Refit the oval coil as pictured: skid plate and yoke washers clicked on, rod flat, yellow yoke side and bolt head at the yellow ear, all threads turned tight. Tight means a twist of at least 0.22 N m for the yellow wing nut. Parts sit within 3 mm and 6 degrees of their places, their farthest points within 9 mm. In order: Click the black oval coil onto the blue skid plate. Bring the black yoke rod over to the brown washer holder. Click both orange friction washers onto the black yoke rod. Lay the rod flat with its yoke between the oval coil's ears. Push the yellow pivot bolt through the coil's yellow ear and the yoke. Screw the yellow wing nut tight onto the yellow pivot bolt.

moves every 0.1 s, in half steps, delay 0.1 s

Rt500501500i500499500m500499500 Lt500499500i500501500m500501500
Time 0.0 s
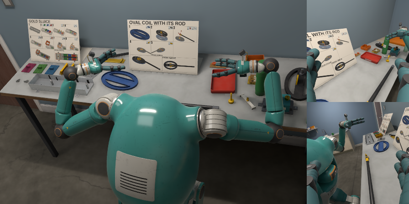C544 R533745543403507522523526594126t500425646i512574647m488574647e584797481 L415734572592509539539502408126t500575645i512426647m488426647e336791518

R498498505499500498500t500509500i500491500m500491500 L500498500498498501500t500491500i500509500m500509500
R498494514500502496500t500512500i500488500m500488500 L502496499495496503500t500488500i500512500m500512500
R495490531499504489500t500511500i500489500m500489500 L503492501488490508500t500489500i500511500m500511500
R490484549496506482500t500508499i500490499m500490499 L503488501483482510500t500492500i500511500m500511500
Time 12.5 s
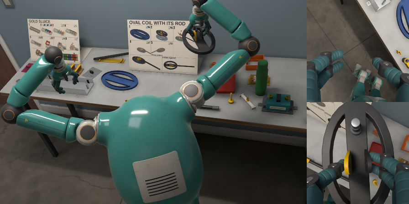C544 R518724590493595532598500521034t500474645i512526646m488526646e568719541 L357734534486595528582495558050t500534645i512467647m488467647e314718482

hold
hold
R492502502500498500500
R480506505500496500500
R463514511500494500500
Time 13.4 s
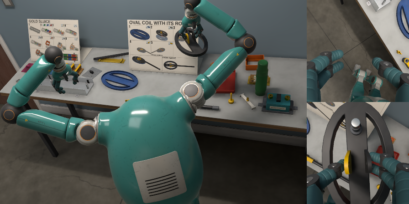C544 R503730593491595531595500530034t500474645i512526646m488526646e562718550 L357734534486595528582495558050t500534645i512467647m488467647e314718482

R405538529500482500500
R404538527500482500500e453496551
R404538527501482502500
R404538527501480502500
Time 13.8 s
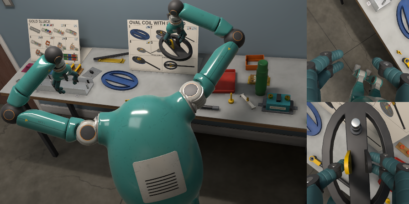C544 R482739599487595529590499543034t500474645i512526646m488526646e551717561 L357734534486595528582495558050t500534645i512467647m488467647e314717482

R405538529500482500500
R405538529500482500500
R406538526501482502500
R404538527501482502500e432508539
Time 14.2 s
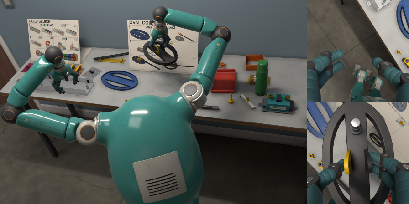C544 R461748605483595526583500555034t500474645i512526646m488526646e537720573 L357734534486595528581495558050t500534645i512467647m488467647e314718482

R404538527501482502500
R404536527503482501500
R407536528502480499500
R407538528500480500500
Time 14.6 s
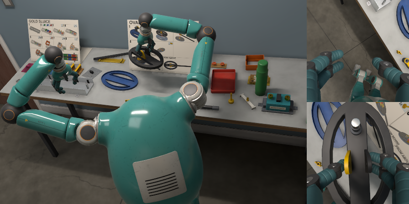C544 R440756611479595524575500566034t500474645i512526646m488526646e519723580 L357734534486595528581495558050t500534645i512467647m488467647e314718482

R405538529501482502500
R404538527501482502500
R404538527501482502500e409516509
R406538526501482502500
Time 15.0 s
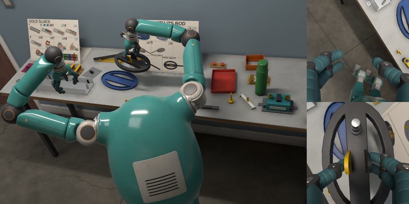C544 R419765616476595520565500576034t500474645i512526646m488526646e500728583 L357734534486595528581495558050t500534645i512467647m488467647e314718482

R411534526503484501500
R424528522502486499500
R440524519500488500500
R458514513501492502500
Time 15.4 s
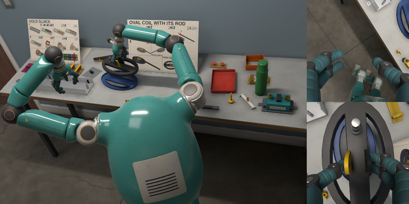C544 R401773621474595517555500583034t500474645i512526646m488526646e482732582 L357734534486595528581495558050t500534645i512467647m488467647e314718482

R475508507501494502500
R490500502
R498498501
hold
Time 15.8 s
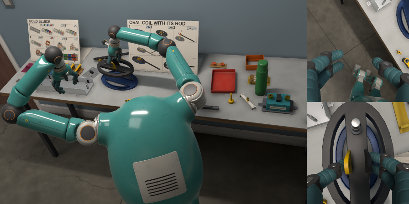C544 R396775623473595516552500585034t500474645i512526646m488526646e478733581 L357734534486595528582495558050t500534645i512467647m488467647e314718482

hold
hold
hold
R501506497
R501516497502500499500
